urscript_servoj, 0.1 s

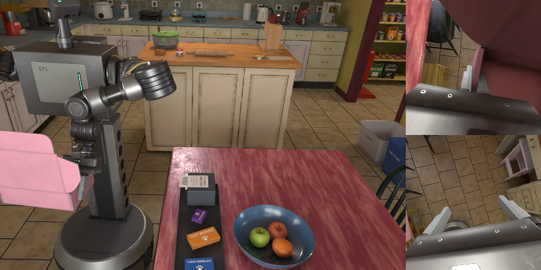R joints 136 21 -124 127 -72 3 3, 510 -240 337, 42 -23 -88, 0 -97 26, 110. L joints 108 33 -114 127 -69 -29 0, 540 216 208, 54 -2 -84, -3 -100 1, 9. Torso joints 714. Base. Camera 1233 643 832, -87 -6 -48, -9 100 3
servoj([2.3714, 0.3709, -2.1608, 2.2121, -1.2483, 0.0483, 0.0555]) # right
rq_move(0) # right
servoj([1.8855, 0.5682, -1.9960, 2.2119, -1.2048, -0.5022, -0.0012]) # left
rq_move(234) # left
set_torso([0.714])
set_base([0.000, 0.000, 0.0000])

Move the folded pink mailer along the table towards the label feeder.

servoj([2.3751, 0.3740, -2.1596, 2.2216, -1.2488, 0.0463, 0.0618]) # right
servoj([1.8874, 0.5661, -1.9954, 2.2172, -1.2071, -0.5041, 0.0071]) # left
rq_move(255) # left
set_base([0.027, 0.001, 0.0590])
